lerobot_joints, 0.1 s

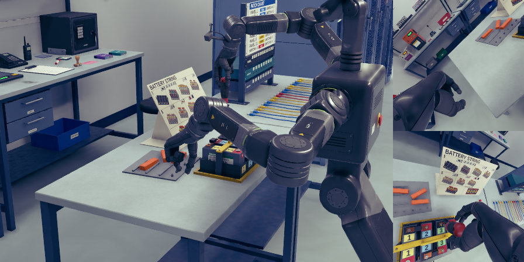R joints 128 38 -119 91 100 -85 84, 498 -226 310, -24 20 -95, 74 -60 -31, 38, tips 15 20 124, 24 73 125, 6 73 126, -10 41 64, -22 40 57. L joints 134 96 -127 128 76 -65 26, 366 371 201, 0 0 -100, -99 17 0, 6, tips 16 -32 124, 16 -62 126, 6 -43 74, -10 -40 66, -22 -39 59. Torso joints 374. Base. Camera -306 1658 792, 42 -85 -31, -90 -44 0
{"right_j1.pos": 128.3, "right_j2.pos": 38.3, "right_j3.pos": -118.8, "right_j4.pos": 90.6, "right_j5.pos": 100.2, "right_j6.pos": -84.9, "right_j7.pos": 84.4, "right_grip.pos": 39, "right_thumb_x.pos": 15.2, "right_thumb_y.pos": 20.4, "right_thumb_z.pos": 124.3, "right_index_x.pos": 23.6, "right_index_y.pos": 72.6, "right_index_z.pos": 124.9, "right_middle_x.pos": 6.1, "right_middle_y.pos": 73.1, "right_middle_z.pos": 125.6, "right_ring_x.pos": -10.0, "right_ring_y.pos": 40.8, "right_ring_z.pos": 63.7, "right_little_x.pos": -22.0, "right_little_y.pos": 40.2, "right_little_z.pos": 57.5, "left_j1.pos": 134.2, "left_j2.pos": 96.4, "left_j3.pos": -126.8, "left_j4.pos": 128.0, "left_j5.pos": 75.5, "left_j6.pos": -64.6, "left_j7.pos": 26.2, "left_grip.pos": 6, "left_thumb_x.pos": 15.5, "left_thumb_y.pos": -31.9, "left_thumb_z.pos": 124.0, "left_index_x.pos": 15.9, "left_index_y.pos": -62.5, "left_index_z.pos": 125.7, "left_middle_x.pos": 6.2, "left_middle_y.pos": -43.3, "left_middle_z.pos": 73.9, "left_ring_x.pos": -9.8, "left_ring_y.pos": -40.4, "left_ring_z.pos": 65.6, "left_little_x.pos": -21.6, "left_little_y.pos": -39.3, "left_little_z.pos": 59.5, "t1.pos": 374.0, "forward.pos": 0.0, "left.pos": 0.0, "turn_left.pos": 0.0}

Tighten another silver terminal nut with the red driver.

{"right_j1.pos": 125.7, "right_j2.pos": 41.9, "right_j3.pos": -114.3, "right_j4.pos": 91.0, "right_j5.pos": 100.2, "right_j6.pos": -79.7, "right_j7.pos": 56.0, "right_grip.pos": 40, "right_thumb_x.pos": 15.1, "right_thumb_y.pos": 20.1, "right_thumb_z.pos": 124.3, "right_index_x.pos": 23.6, "right_index_y.pos": 72.7, "right_index_z.pos": 124.9, "right_middle_x.pos": 6.1, "right_middle_y.pos": 73.0, "right_middle_z.pos": 125.6, "right_ring_x.pos": -10.0, "right_ring_y.pos": 40.8, "right_ring_z.pos": 65.7, "right_little_x.pos": -21.7, "right_little_y.pos": 39.9, "right_little_z.pos": 58.2, "left_j1.pos": 134.3, "left_j2.pos": 96.3, "left_j3.pos": -126.7, "left_j4.pos": 128.0, "left_j5.pos": 75.7, "left_j6.pos": -64.7, "left_j7.pos": 26.2, "left_grip.pos": 6, "left_thumb_x.pos": 15.4, "left_thumb_y.pos": -31.7, "left_thumb_z.pos": 124.0, "left_index_x.pos": 15.8, "left_index_y.pos": -62.4, "left_index_z.pos": 125.7, "left_middle_x.pos": 6.1, "left_middle_y.pos": -43.3, "left_middle_z.pos": 74.0, "left_ring_x.pos": -9.8, "left_ring_y.pos": -40.4, "left_ring_z.pos": 65.6, "left_little_x.pos": -21.1, "left_little_y.pos": -39.4, "left_little_z.pos": 58.8, "t1.pos": 373.3, "forward.pos": 0.1, "left.pos": 0.1, "turn_left.pos": 0.0}
